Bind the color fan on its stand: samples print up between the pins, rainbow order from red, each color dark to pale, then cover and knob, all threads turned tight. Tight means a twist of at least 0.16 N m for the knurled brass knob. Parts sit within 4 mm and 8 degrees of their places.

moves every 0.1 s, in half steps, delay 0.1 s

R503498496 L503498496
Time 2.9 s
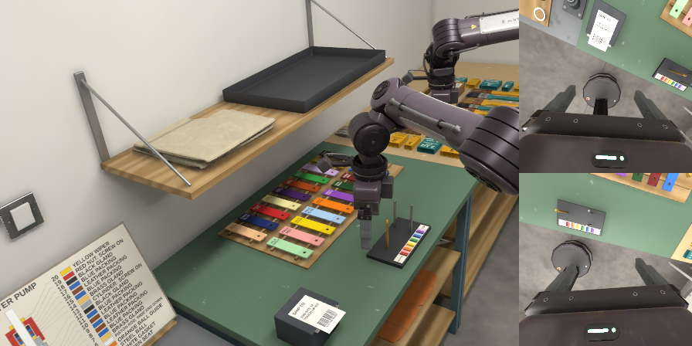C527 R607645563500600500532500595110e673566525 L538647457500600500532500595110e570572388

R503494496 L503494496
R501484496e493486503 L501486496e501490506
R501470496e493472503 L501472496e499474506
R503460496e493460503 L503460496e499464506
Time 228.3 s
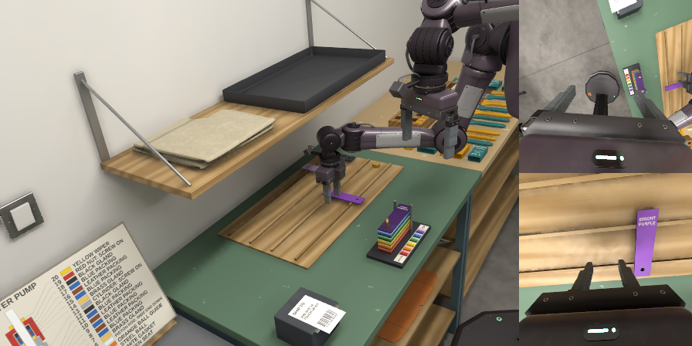C527 R534710595500600500561500579047e623660585 L576617487500600500454500589110e646542459

B462481501
B472486500
B482491500
hold
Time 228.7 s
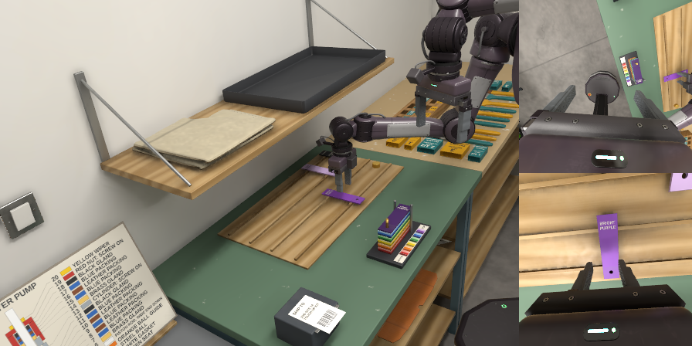C527 R545710609500600500561500579047e634660600 L587617501500600500454500589110e657542474

hold
hold
hold
hold
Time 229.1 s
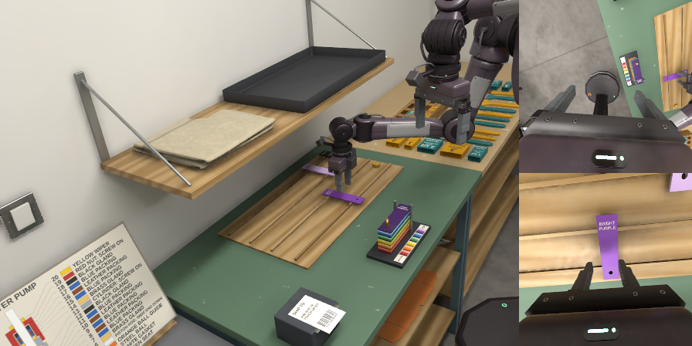C527 R544710608500600500561500579047e635660601 L586618499501600500454500589110e658542476

hold
hold
hold
hold
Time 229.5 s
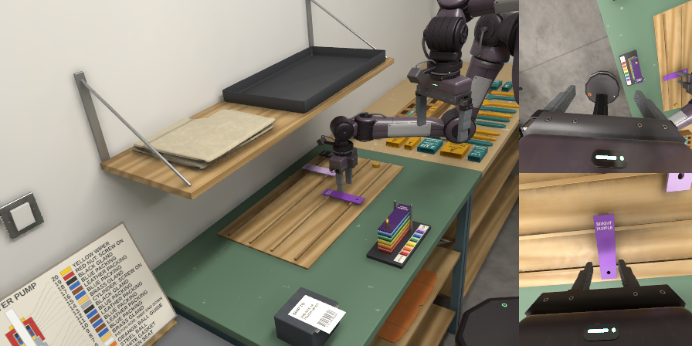C527 R545710609500600500561500579047e635660601 L587617501500600500454500589110e658542476

hold
R505520503
R509544506
R507550506
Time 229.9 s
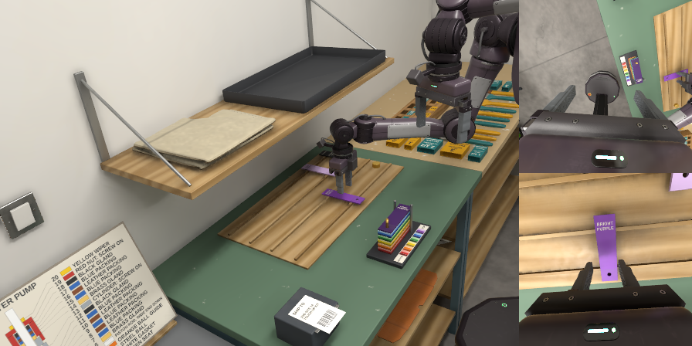C527 R545713609500600500561500579047e635660602 L586617500500600500454500589110e658542476

R504542503
R502522498
R502504498
hold
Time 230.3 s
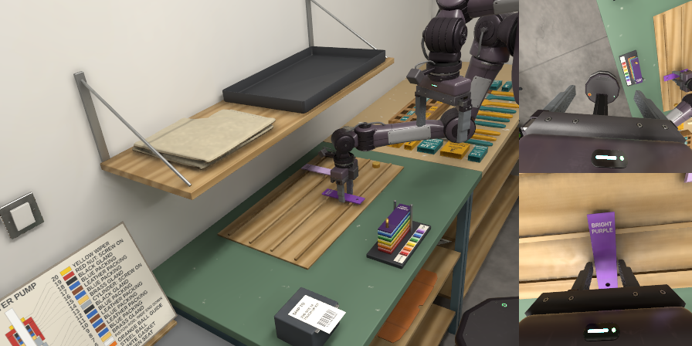C527 R545721609500600500561500579047e636660603 L586617501500600500454500589110e658542476

hold
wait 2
R504498499
hold
hold
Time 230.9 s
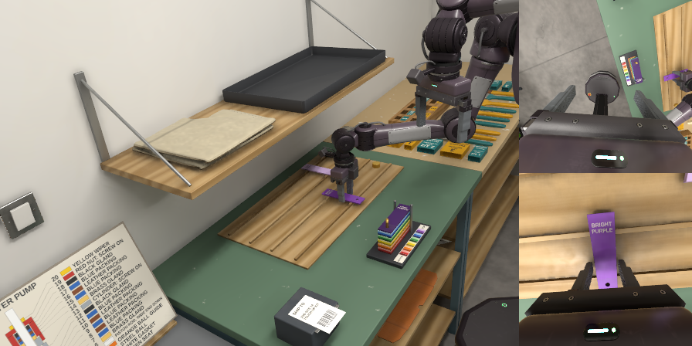C527 R546721610500600500561500579047e636661603 L586617501500600500454500589110e658542476

R502496498
hold
hold
R502498498500500500460
R502498498500500500460
R502498500500500500460
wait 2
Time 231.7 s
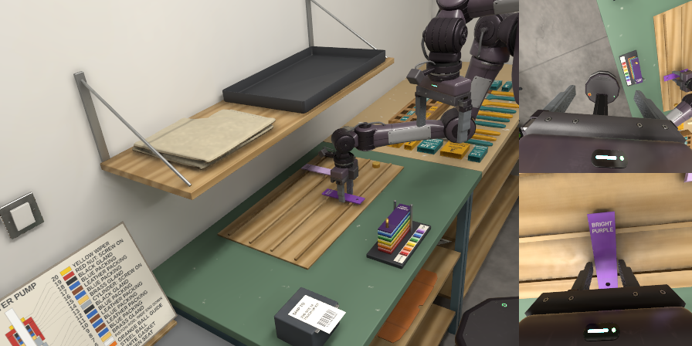C527 R545721609500600500561500579041e636660603 L586617501500600500454500589110e658542476

R502496498500500502490
R504482499500500502490
R505458497500502500490
R510442482500510500500
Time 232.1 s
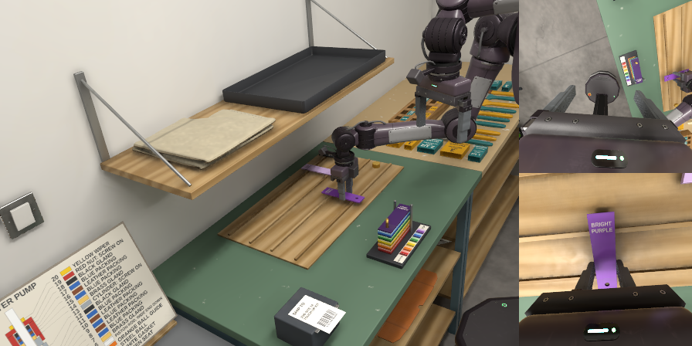C527 R546718609500600500561500579039e636661603 L586617501500600500454500589110e658542476

R519438459500526500500
R527438438502540500500
R532432421500552500500
R536432411500560500500
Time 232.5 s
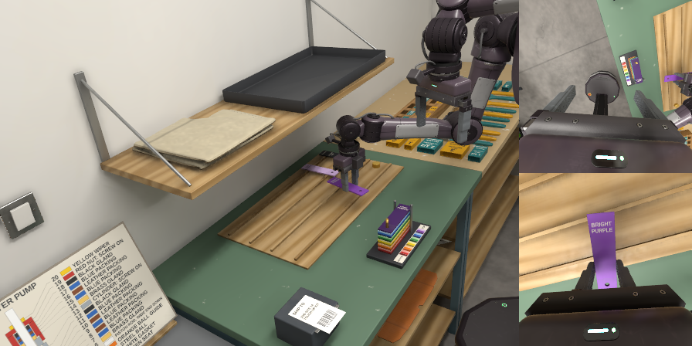C527 R549705599499600500578500563039e640662600 L586617501500600500454500589110e658542476

R539438410500562498500
R539452410498562498500
R535466409498562500500
R537482409500562500500
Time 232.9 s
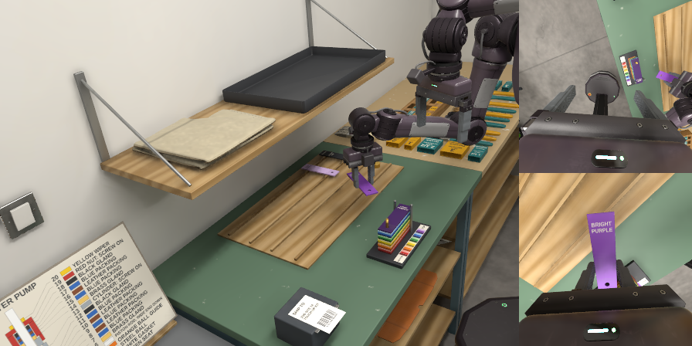C527 R557693579500600500598500520039e642662600 L587617501500600500454500589110e658542476

R537492409500562500500
R537496409500562502500e490498490
R537498409498562502500
R536498413498558500500
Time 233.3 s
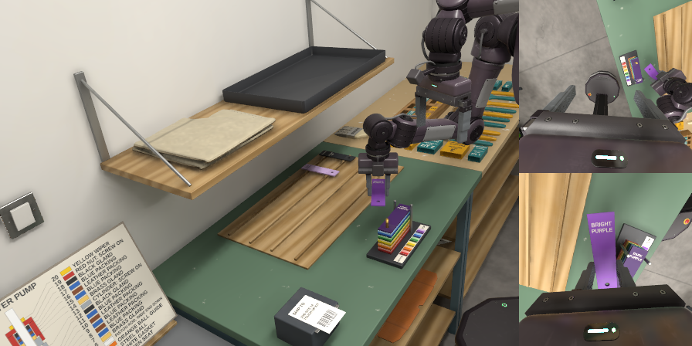C527 R565691559499600501596501473039e641662601 L586617501500600500454500589110e658542476

R532498423500552500500
R524504442500540500500
R515512466500524500500
R509512484498512500500
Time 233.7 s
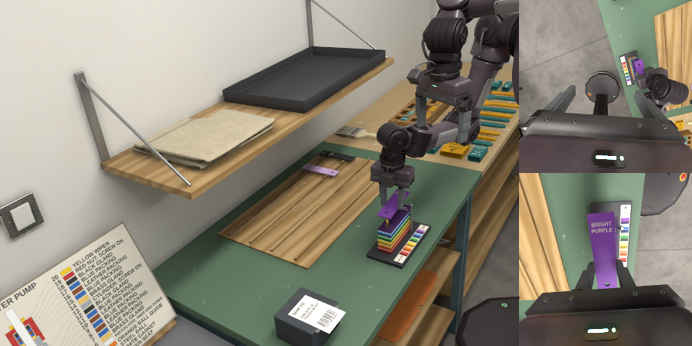C527 R570692544500600501581501442039e637661598 L587617500500600500454500589110e658542476

hold
hold
hold
hold
R500500500
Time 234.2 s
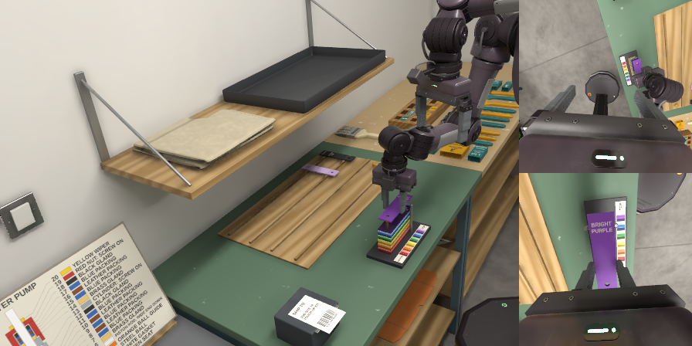C527 R571693543500600500579500439039e638661597 L587617501500600500454500589110e658542476

hold
hold
hold
R504500501
hold
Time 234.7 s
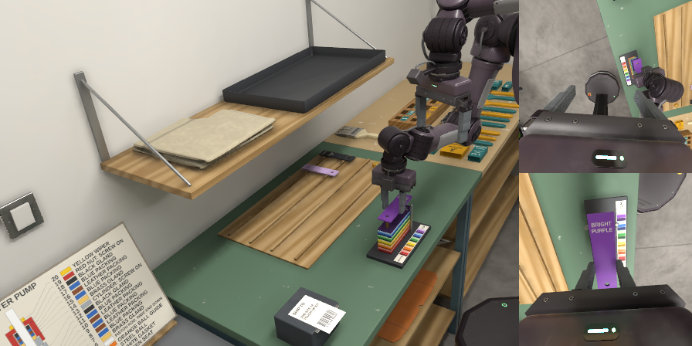C527 R571694543500600500579500439039e637661597 L587617501500600500454500589110e658542476

R502504500
R502508500
R504510501
R504508501
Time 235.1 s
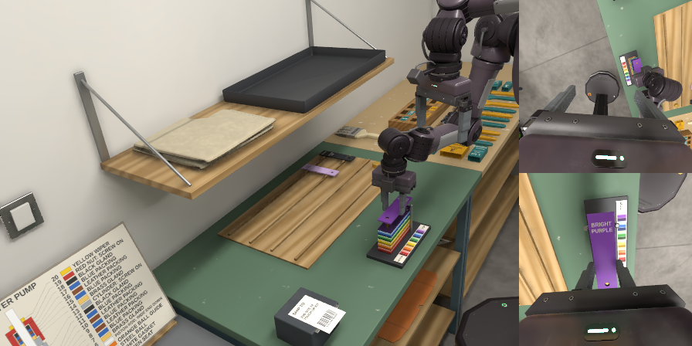C527 R571695543500600500579500439039e638661597 L587617501500600500454500589110e658542476

R502508500
R502510498
R502510498
R502510500
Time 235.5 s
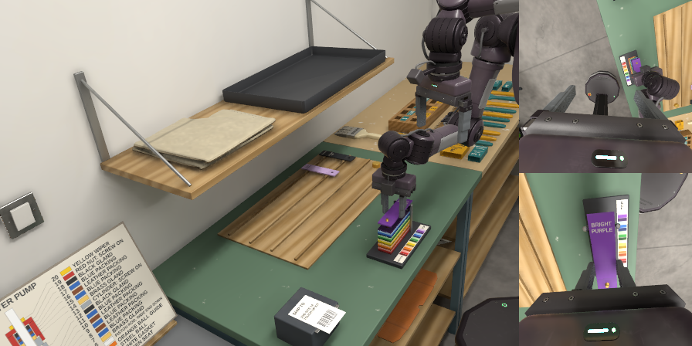C527 R571698543500600500579500439039e639661597 L587617501500600500454500589110e658542476

R502510500
R504510499
R504510501
R504510501
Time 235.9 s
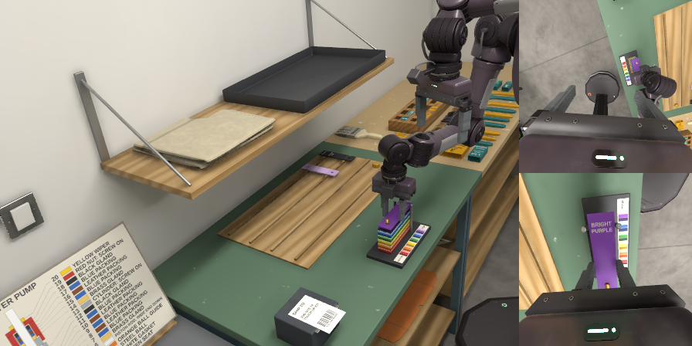C527 R571700543500600500579500439039e640662596 L586617501500600500454500589110e658542476

R502506500
hold
hold
R502498500502500502510
R502498500502500502508
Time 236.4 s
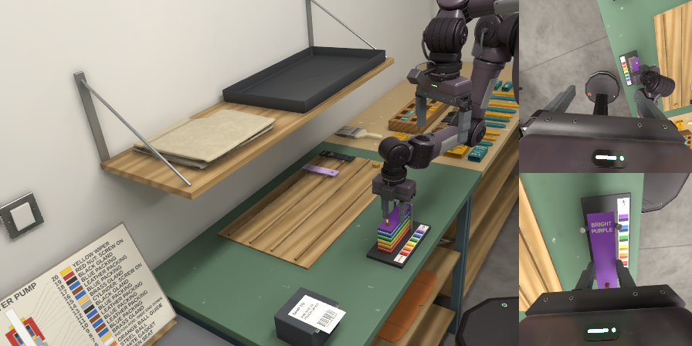C527 R571702543500600500579500439039e641662596 L587617501500600500454500589110e658542476

R502498500500500500500
hold
hold
hold
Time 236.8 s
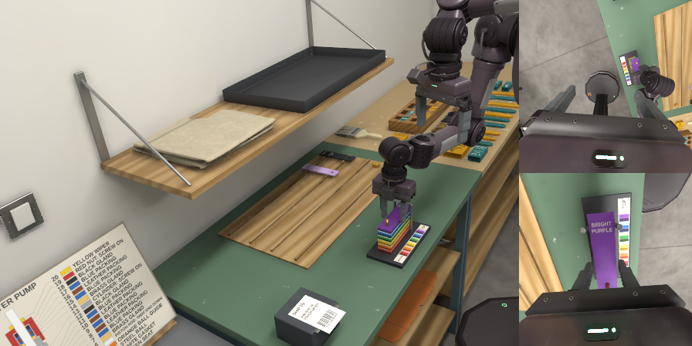C527 R571702543500600500579500439047e640662596 L587617501500600500454500589110e658542476

R502496498
R502478500
R499462504
R485470515
R465484530
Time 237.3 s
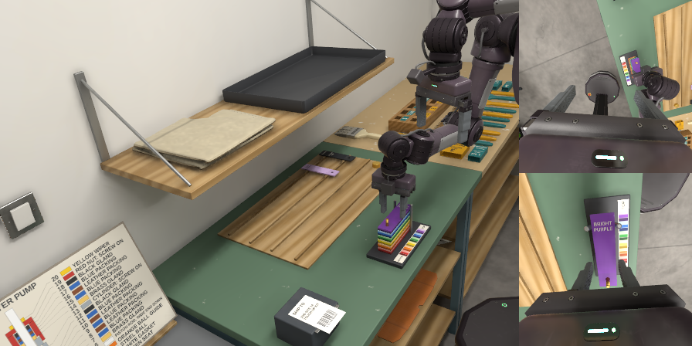C527 R570697544499600500579500439047e639661597 L587617501500600500454500589110e658542476

R443494550500498500500
R429500569500492500500
R439506590500478500500
R457508603500466500500
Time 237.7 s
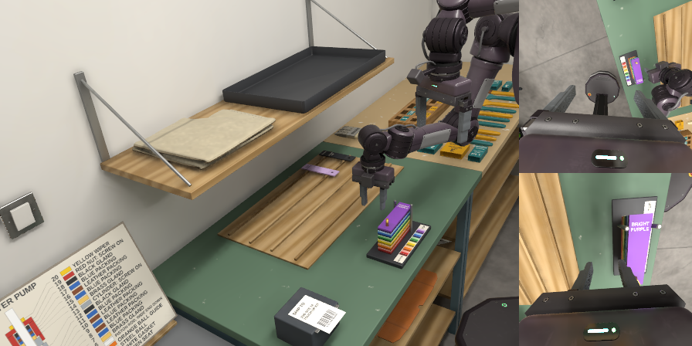C527 R557696556500600500582500443047e635660596 L586617500500600500454500589110e658542476

R469512612500458500500
R475512613502452502500
R477512614502450502500
R477512614500452500500
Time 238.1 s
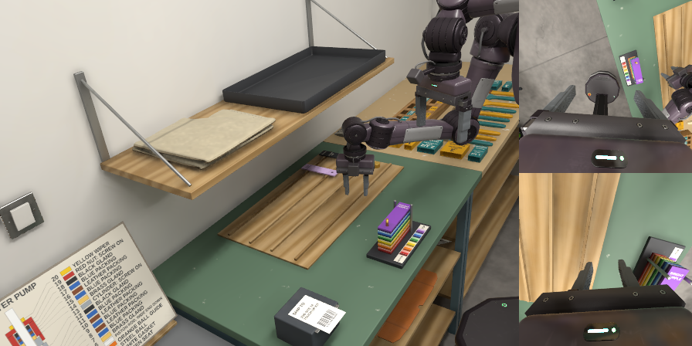C527 R549699581500600500596500473047e636661600 L587617501500600500454500589110e658542476

R475512613500452500500
R475512615502452500500
R475512615502452500500
R477512616502450500500
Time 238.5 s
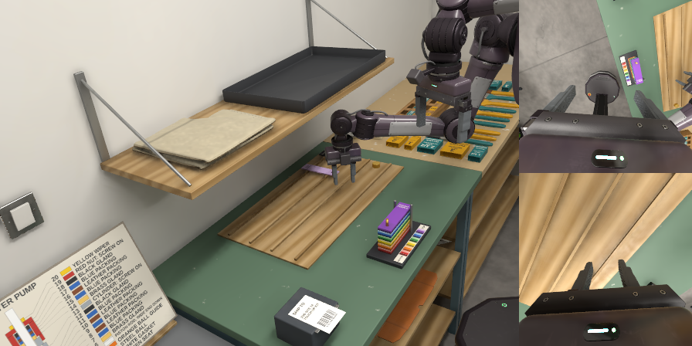C527 R543703607500600500600500510047e634660602 L586617501500600500454500589110e658542476

R477510614502450502500
R477510614500452502500
R475510615500452500500
R475512615502452500500
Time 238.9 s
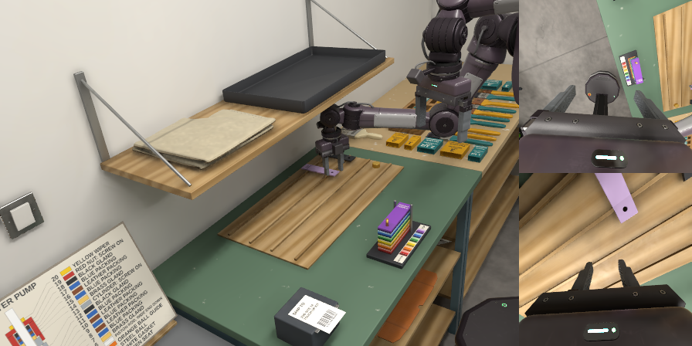C527 R538706633500600499589500546047e627657608 L587617501500600500454500589110e658542476

R477512614502452500500
R479510606502456500500
R483506584502464502500e459446563
R490502559500474502500
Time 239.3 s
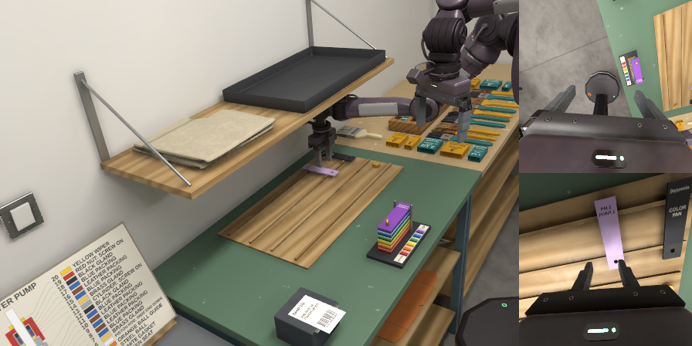C527 R532709657500600500568500574047e617648621 L586617501500600500454500589110e658542475

R498500530500488500500
hold
hold
R505496497
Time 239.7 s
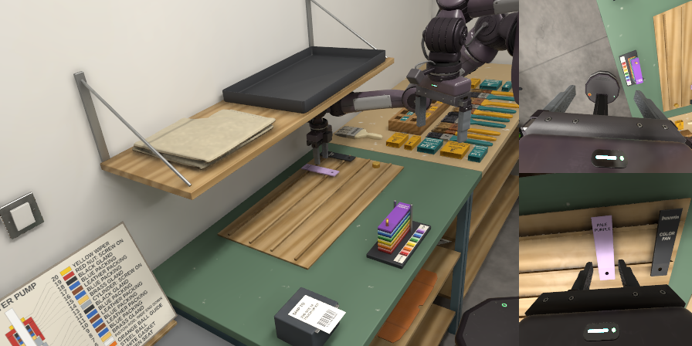C527 R531710663500600500561500579047e613641627 L586617501500600500454500589110e659542475

hold
R504502499
R504522499
R505540497
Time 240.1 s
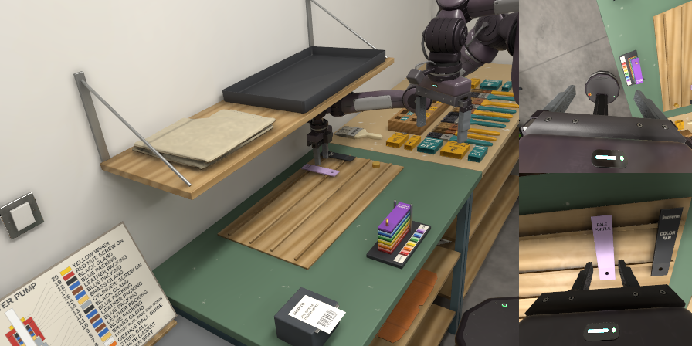C527 R531711663500600500561500579047e613642627 L586617501500600500454500589110e658542475

R505546497500498502500
R504540499
R504522499
hold
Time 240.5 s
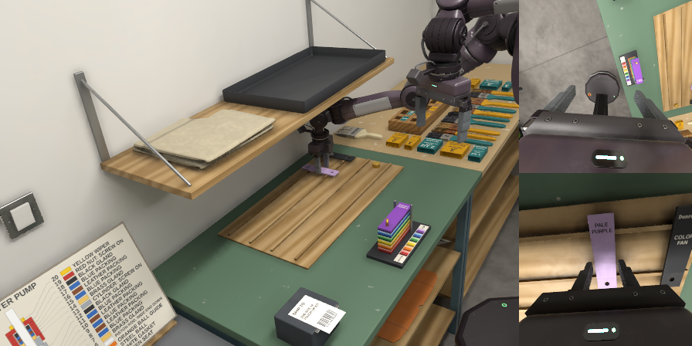C527 R531721663500600500561500579047e611639629 L586617501500600500454500589110e658542475

hold
R507496497
hold
R505496497500500500460
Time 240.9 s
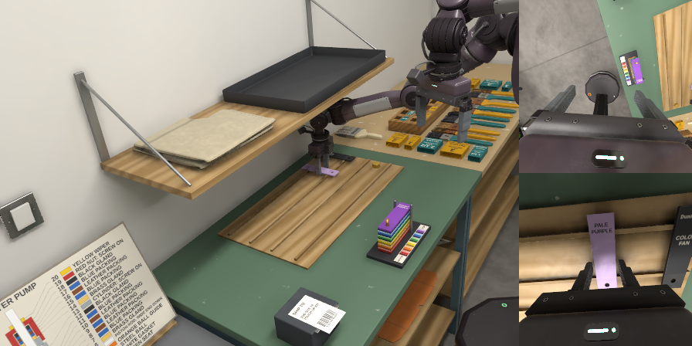C527 R531721663499600500561500579047e611639629 L586617501500600500454500589110e659542475

R504496499500500500460
R504496499500500500460
R504496499500500500460
R505496497500500500490
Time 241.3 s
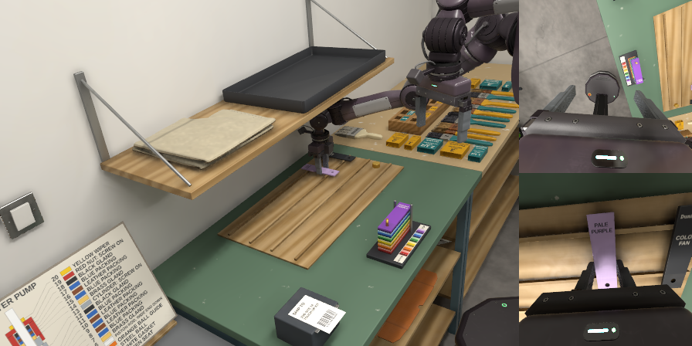C527 R531721663500600500561500579039e611639629 L586617501500600500454500589110e658542475

R505496497500500500490
R505492497500500500490
R505470497500502500500
R506452493500504500500
R511456476500516500500
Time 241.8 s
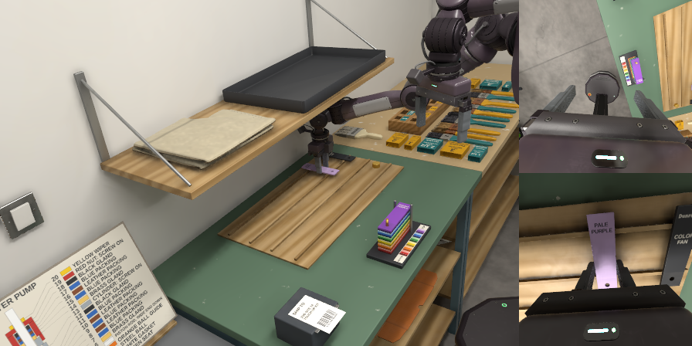C527 R531718663500600500561500579039e612640628 L586617501500600500454500589110e658542475

R517470458500530500500
R523482437500544500500
R528486424500556500500
R531490417500560500500
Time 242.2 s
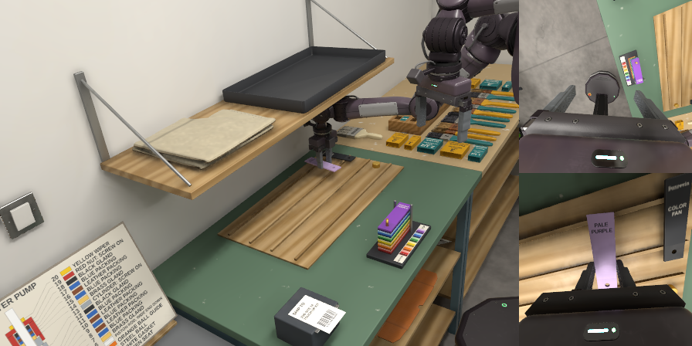C527 R534712654500600500577500564039e618648621 L587617501500600500454500589110e658542475

R531490417500562500500
R531488417500562500500
R534486415500562500500
R536482405500560500500
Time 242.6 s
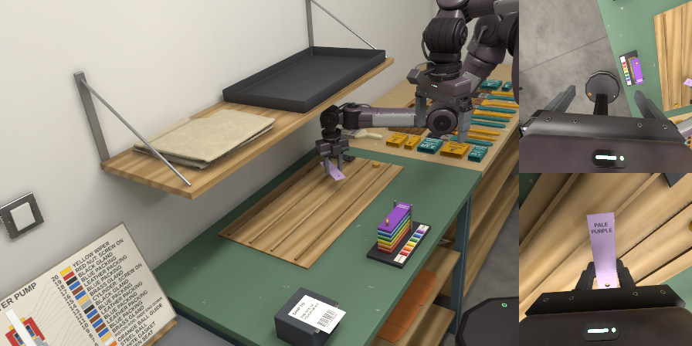C527 R540709636499600500598500522039e628657610 L586617501500600500454500589110e658542475

R538472395498556500500
R538462391498546500500
R541456390500536500500
R541452390500532500500
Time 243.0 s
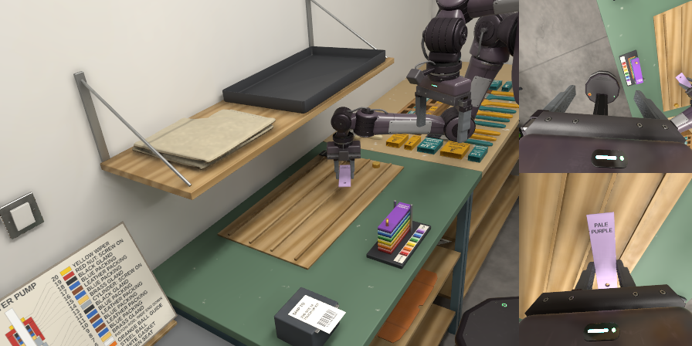C527 R547704614499600500598501480039e637661605 L586617501500600500454500589110e658542475

R540452392498532500500e511504496
R538458391498528500500e503502495
R539466388500524498500e497500495
R539478386500520498500
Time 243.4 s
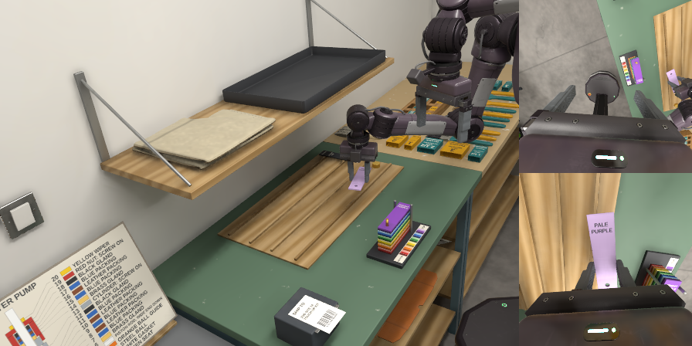C527 R556694589499600500590501457039e642662605 L587617501500600500454500589110e658542476

R540488384500518500500
R542496382500514500500
R541498386500512500500
R537498397498512502500
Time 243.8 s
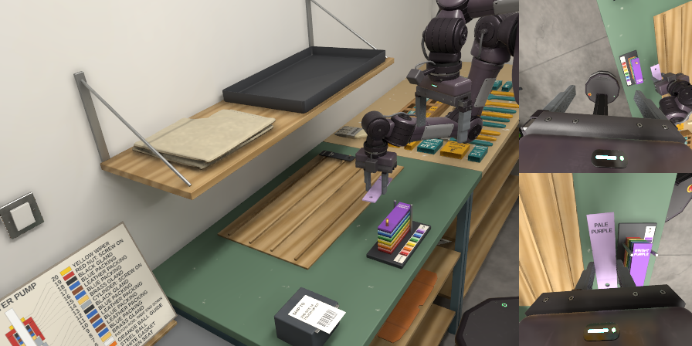C527 R564691563500600501584500445039e640662603 L586617501500600500454500589110e658542476

R532500413498510502500
R522508443500506500500
R512514472
R504508489
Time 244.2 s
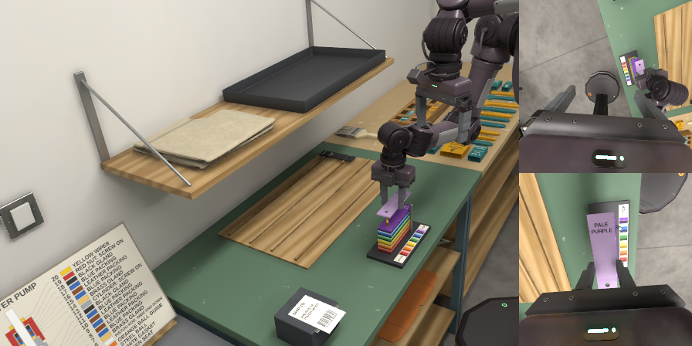C527 R571692544500600501579501439039e638661598 L587617500500600500454500589110e658542476

hold
hold
hold
hold
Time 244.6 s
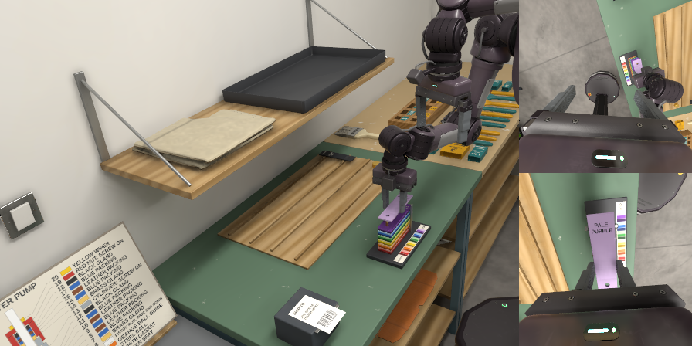C527 R571693543500600500579500439039e638661598 L587617501500600500454500589110e658542476

hold
R502500500
R502502500
R502506500
R502508500
R502508498
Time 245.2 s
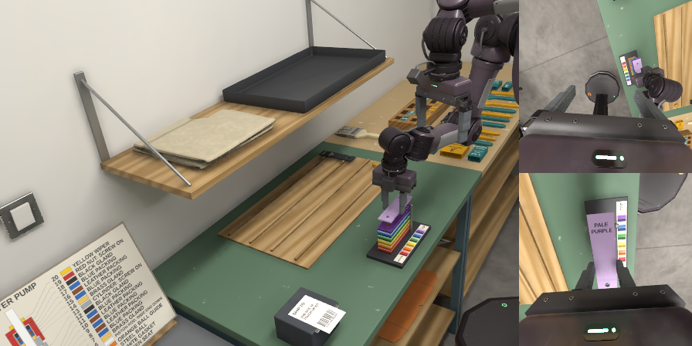C527 R571695543500600500579500439039e638661597 L587617501500600500454500589110e658542476

R504510499
R504510501
R502510500
R502510500
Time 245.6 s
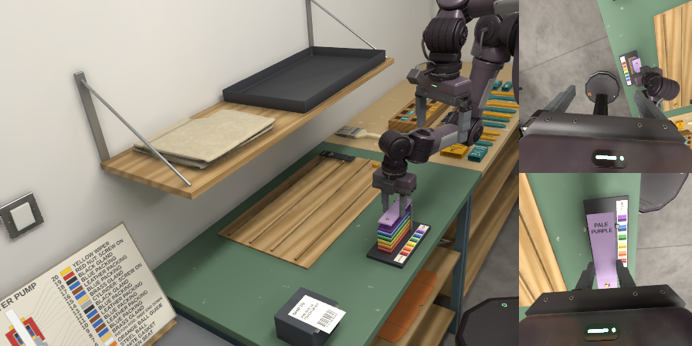C527 R571697543500600500579500439039e639661597 L586617501500600500454500589110e658542476

R504510501
R504510499
R502508498
R502508498
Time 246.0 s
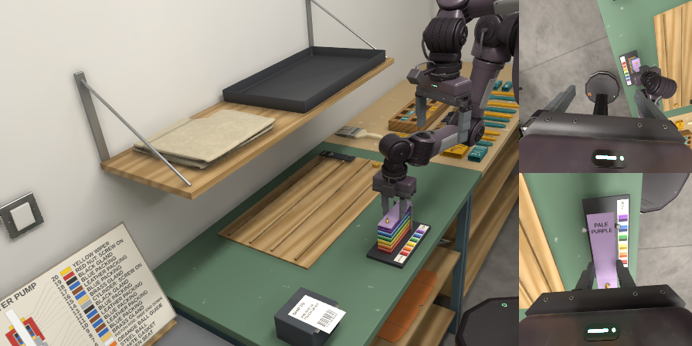C527 R571700543500600500579501439039e640662597 L587617501500600500454500589110e658542476

R502506500
hold
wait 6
R502500500500500500510
R502500500500500500508
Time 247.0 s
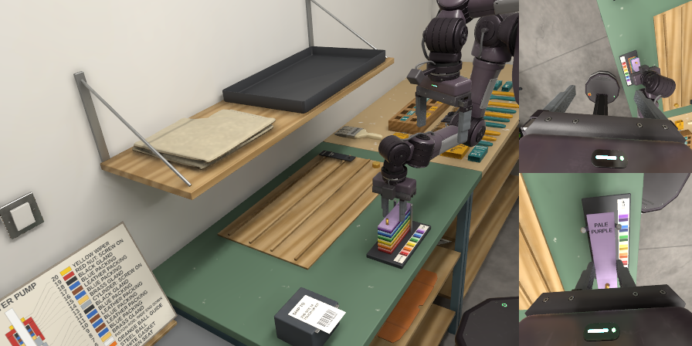C527 R571701543500600500579500439039e640662596 L587617501500600500454500589110e658542476

hold
hold
R502488500
R502470500
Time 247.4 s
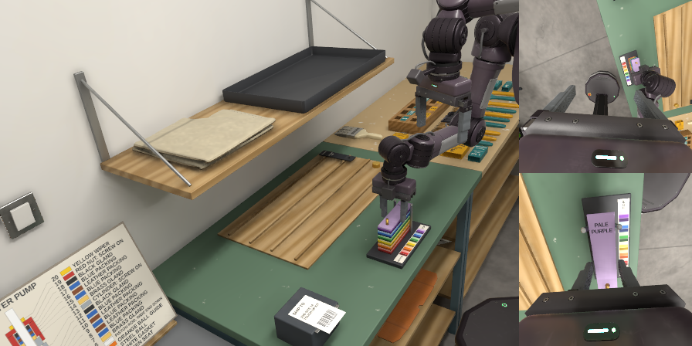C527 R571701543500600500579500439047e640662596 L586617501500600500454500589110e658542476

R493462507
R478474520
R458488536
R438498555
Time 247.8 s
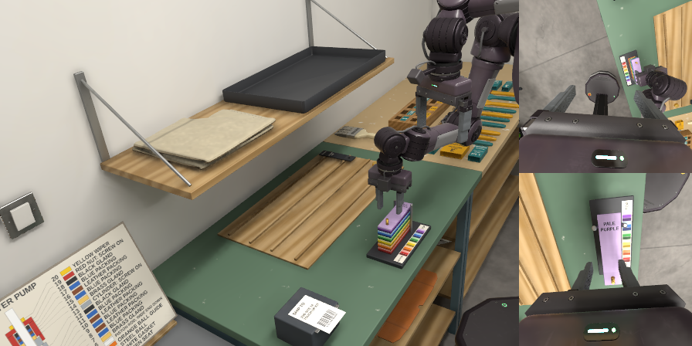C527 R567695546500600500579500439047e638661597 L587617501500600500454500589110e658542476

R439502571500496500500
R458508587500486502500
R480514600500480502500
R494516609500476500500
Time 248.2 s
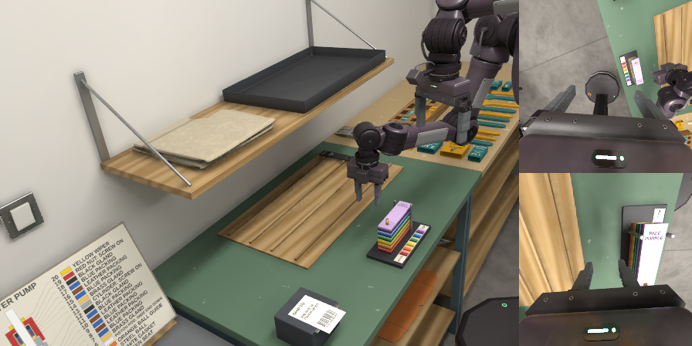C527 R555697563500600500583500445047e635660598 L586617501500600500454500589110e658542476

R499518616500472500500
R499518616500472500500
R497520614502472500500
R497520614502472500500
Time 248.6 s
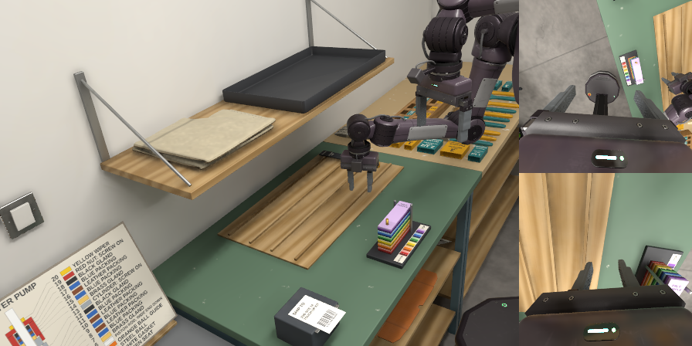C527 R554701589500600499593500463047e642662602 L587617501500600500454500589110e658542476

R499518616502472500500
R499516616502472502500
R499516618502468500500
R499512616500462500500
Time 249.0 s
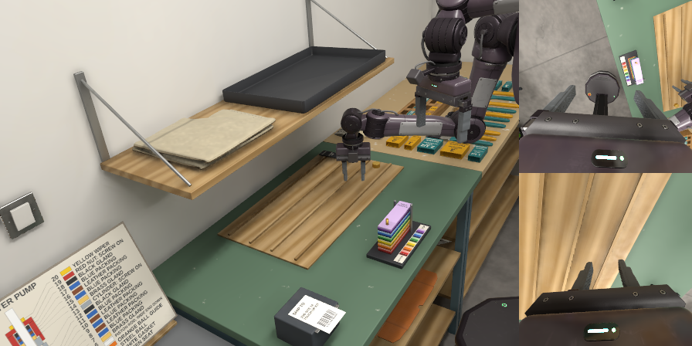C527 R554705615500600500599500484047e644662604 L586617501500600500454500589110e658542476

R497508616500458500500
R497506616502452500500
R497502618502448500500
R499502618500448500500
